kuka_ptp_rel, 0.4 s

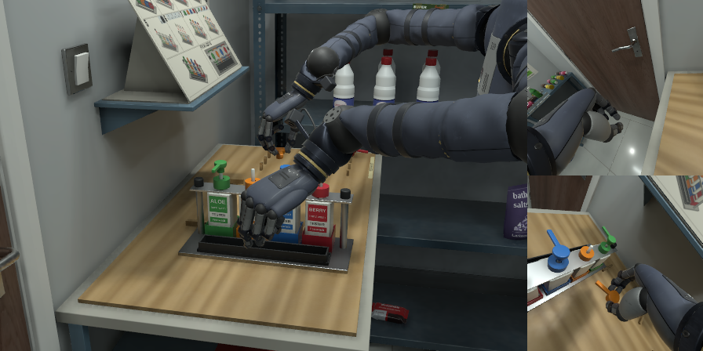R joints 87 37 -99 108 53 -59 58, 551 -70 197, 0 -2 -100, 91 41 -1, 19, tips 15 31 124, 24 62 125, 6 66 125, -10 43 56, -22 42 51. L joints 77 81 -94 124 31 -71 107, 499 410 202, 24 -5 -97, -69 -71 -14, 0, tips 15 -37 124, 17 -57 126, 6 -44 74, -10 -40 66, -21 -39 60. Torso joints 782. Base. Camera 310 1186 610, 21 -91 -35, -98 -22 -1

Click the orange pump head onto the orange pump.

R: PTP_REL {A1 2.67, A2 -16.18, A3 2.86, A4 -10.65, A5 1.29, A6 -10.37, A7 12.41}
R: GRIP(3.8)
L: PTP_REL {A1 0.58, A2 0.28, A3 0.41, A4 0.30, A5 0.83, A6 -0.42, A7 -0.69}
L: GRIP(0.2)
SET_torso({t1 -5.5})
